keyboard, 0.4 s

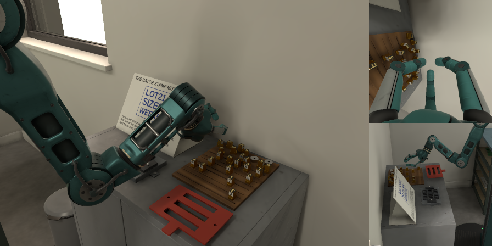R 92 367 749, 58 39 72, 66 -74 -12, 23, tips 0 -20 152, 17 10 152, -17 10 152. Base. Camera 1426, 0 43 90, 100 0 0

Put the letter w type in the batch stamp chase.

> a13 f11 s1 k9 q27 l27
